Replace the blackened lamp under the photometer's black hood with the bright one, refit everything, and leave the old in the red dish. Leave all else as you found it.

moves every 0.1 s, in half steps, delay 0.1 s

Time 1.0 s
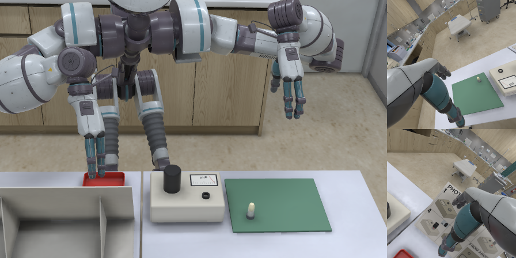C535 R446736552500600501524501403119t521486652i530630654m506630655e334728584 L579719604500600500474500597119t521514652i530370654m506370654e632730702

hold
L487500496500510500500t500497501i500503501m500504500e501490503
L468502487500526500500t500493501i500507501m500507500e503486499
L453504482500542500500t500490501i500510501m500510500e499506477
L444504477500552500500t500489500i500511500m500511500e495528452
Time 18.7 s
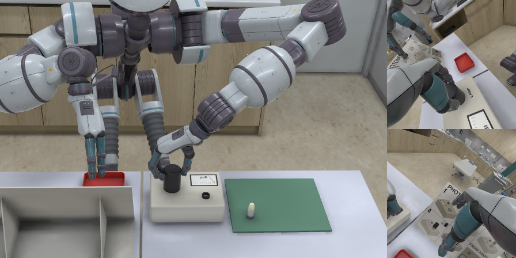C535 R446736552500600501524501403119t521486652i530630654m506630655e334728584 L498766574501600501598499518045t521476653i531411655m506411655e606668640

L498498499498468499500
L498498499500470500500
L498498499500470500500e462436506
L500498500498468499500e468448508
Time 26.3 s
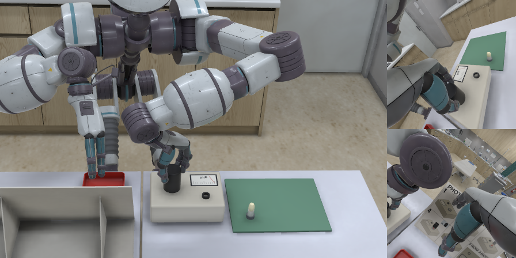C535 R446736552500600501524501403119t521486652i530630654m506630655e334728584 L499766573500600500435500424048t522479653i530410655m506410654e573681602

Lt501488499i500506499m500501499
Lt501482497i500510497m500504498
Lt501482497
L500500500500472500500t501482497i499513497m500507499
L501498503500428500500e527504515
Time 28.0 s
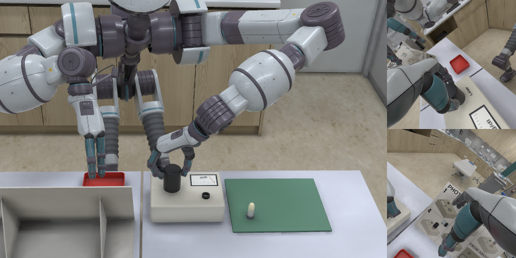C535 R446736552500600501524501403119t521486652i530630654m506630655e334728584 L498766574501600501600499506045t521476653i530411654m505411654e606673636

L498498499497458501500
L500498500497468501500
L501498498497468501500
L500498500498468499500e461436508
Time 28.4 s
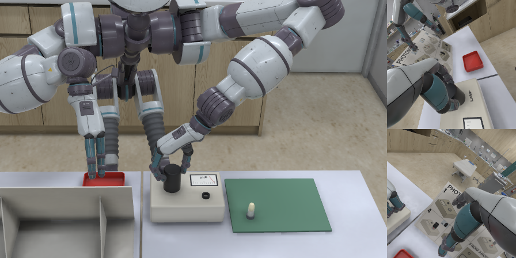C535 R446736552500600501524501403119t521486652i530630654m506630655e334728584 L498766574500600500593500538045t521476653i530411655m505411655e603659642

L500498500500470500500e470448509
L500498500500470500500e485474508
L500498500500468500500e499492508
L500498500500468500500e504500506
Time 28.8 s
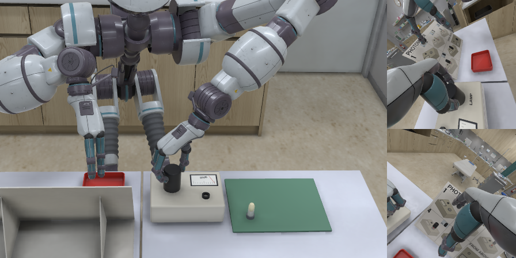C535 R446736552500600501524501403119t521486652i530630654m506630655e334728584 L498766574500600500582500557045t521476653i530412655m505411655e597648644

L500500500500468500500e511510504
L499500502500466500500e524530504
L500500500500466500500e534550501
L500500500500466500500e537558498
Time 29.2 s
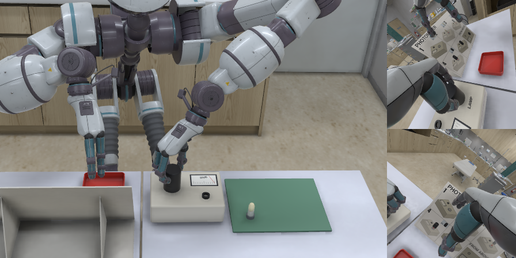C535 R446736552500600501524501403119t521486652i530630654m506630655e334728584 L498766574500600500566500575045t520476653i530412655m505411655e599651645

L500500500500462500500e536562493
L500502500500444500500e533586477
L500500500500424500500e520596458
L503500499501410498500
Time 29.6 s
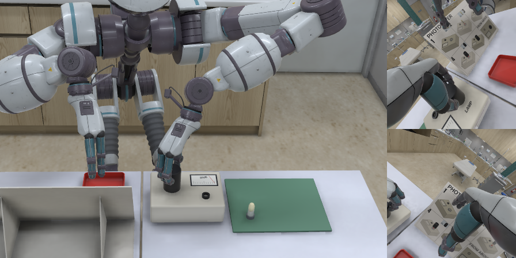C535 R446736552500600501524501403119t521486652i530630654m506630655e334728584 L498766573499600500537500593045t520476653i530411655m505411655e606665642

L503502499501402498500
L500500500499396496500
L502500501501390496500e400478401
L502500501501386496500
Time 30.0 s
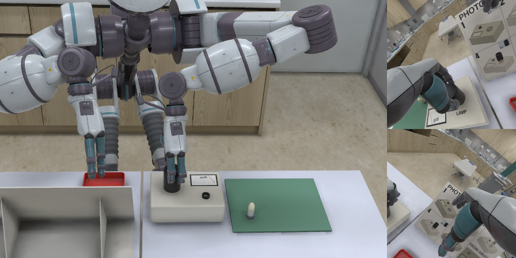C535 R446736552500600501524501403119t521486652i530630654m506630655e334728584 L498766573498600500466500594045t522476653i530411655m505411655e598672627

L502500501501386496500e396492413
L502500501501404496500e409478438
L501500503504444495500
hold
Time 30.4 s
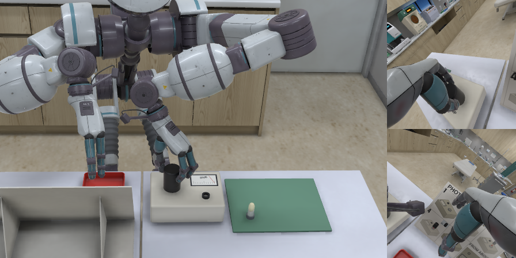C535 R446736552500600501524501403119t521486652i530630654m506630655e334728584 L498766572499600498412500548045t521477653i530412654m505411655e579669612

hold
L501500503501502498500t501484497i500510498m501505498
L499500502500504500500t500493499i500504499m500502499
L499500502502506501500t499500500i500499500m500499500
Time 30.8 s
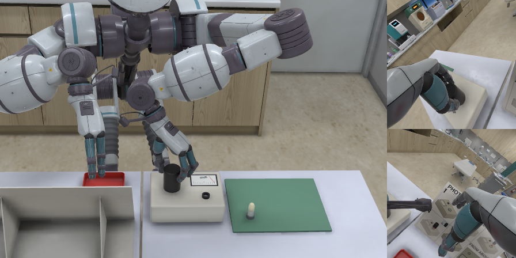C535 R446736552500600501524501403119t521486652i530630654m506630655e334728584 L498766572500600499411500545045t522477653i530412655m506411654e576667610

L501500503502506501500t500501500
L501500503500510500500m500499500
L499500502500516500500t499501500i500499500m500499500
L499500502500530500500t499502500i500498500m500497500
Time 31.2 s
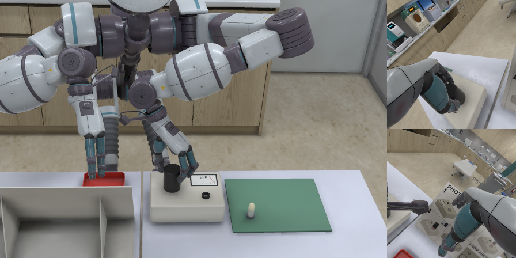C535 R446736552500600501524501403119t521486652i530630654m506630655e334728584 L498766573500600500415500552049t522479653i530409655m505409655e578667611

L499500502500548500500t499505500i500493500m500493500e535494529
L499500502500576500500i500493500m500494500e557492551
L499500502500598500500t500502500i500496500
L499500504499608502500t500499500e601520589
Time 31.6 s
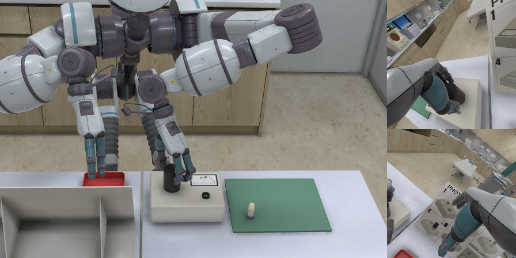C535 R446736552500600501525501403119t521486652i530630654m506630655e334728584 L498766573501600501443500582059t521483653i530403655m505403655e584666616

L501500503499608504500e600526597
L501498503499602504500
L501498503499596504500t500499500e575526586
L501500503499586504500
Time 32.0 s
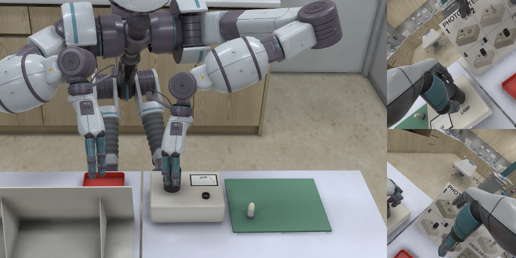C535 R446736552500600501525501403119t521486652i530630654m506630655e334728584 L498766574502600500522499598058t521481653i530403655m505403655e606671637

L500498500501572504500e535500552
L500498500501564504500
L500498500501560504500
L503498499501556504500e518518516
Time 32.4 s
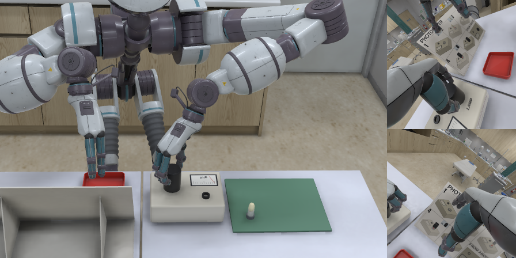C535 R446736552500600501524501403119t521486652i530630654m506630655e334728584 L498766574501600500562499579058t521481653i530403655m505403655e610671644

L503500499501554503500e520552503
L501500498501554503500e527582496
L501500498501554503500e524592491
L502500501501558503500
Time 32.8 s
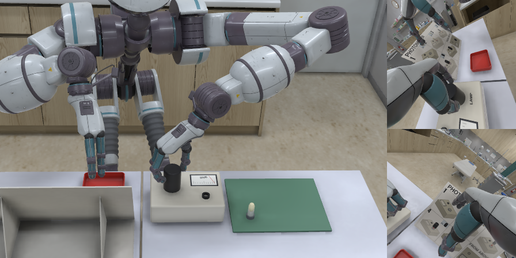C535 R446736552500600501524501403119t521486652i530630654m506630655e334728584 L498766574501600499587500549058t521481653i530403655m505403655e614680645

L502500501502564501500
L500500500502568501500
L500502500502578501500e475546447
L503502499502590501500
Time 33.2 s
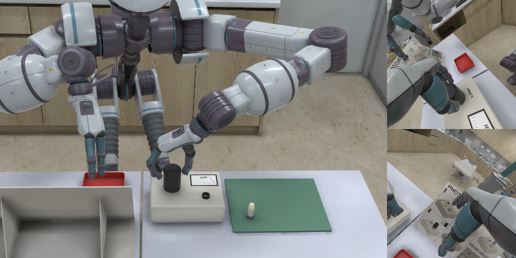C535 R446736552500600501524501403119t521486652i530630654m506630655e334728584 L498766574500600499600500504058t521481653i530403655m505403655e614694640

L503500499501600498500e450532422
L501500498501606498500e436518413
L499500497503610499500
L499500497503610497500e422508413
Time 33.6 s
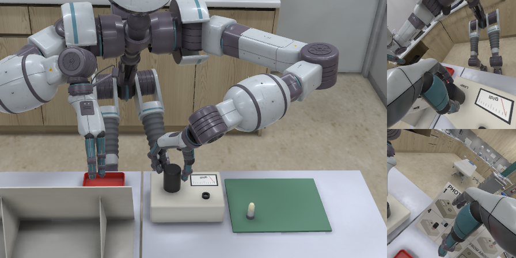C535 R446736552500600501524501403119t521486652i530630654m506630655e334728584 L499766574499600498578500437058t521481653i530403655m505403655e606701626

L501502498501610496500e417484420
L501498498501610496500e417470428
L499498497499610496500e422472438
L497500497499610496500e418438447
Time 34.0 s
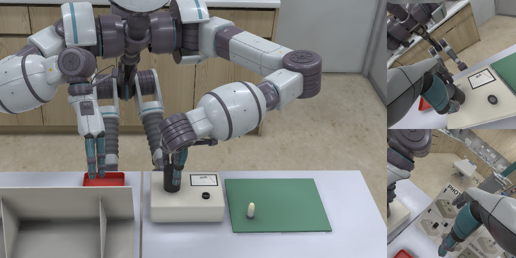C535 R446736552500600501524501403119t521486652i530630654m506630655e334728584 L500766574498600499510500400058t521481653i530403655m505403655e590700611

L499500497499588496500e432416464
L500496500502546494500
hold
hold
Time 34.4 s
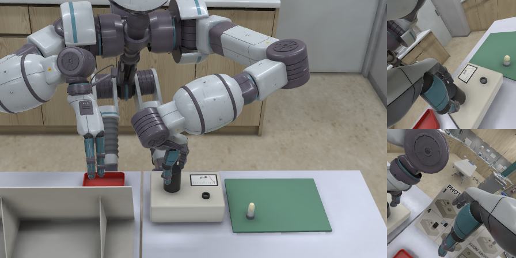C535 R445736552500600501524501403119t521486652i530630654m506630655e334728585 L499765573499600500461500408058t521481653i530403655m505403655e578688604

hold
hold
Lt500498500i500502500m501502500
Lt500495500i500505500m501505500
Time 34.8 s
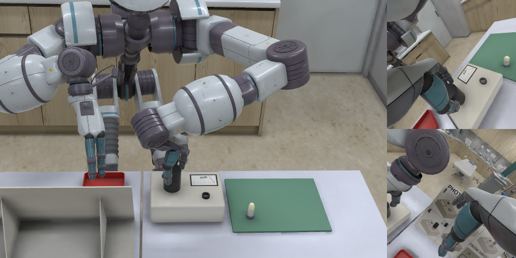C535 R446736552500600501524501403119t521486652i530630654m506630655e334728585 L499766573500600500461500408058t521481653i530403655m505403655e578688603

Li500505500m500505500
Lt500495500i500505500m500505500
Lt500501500i500505500m500505500
Li500505500m500505500
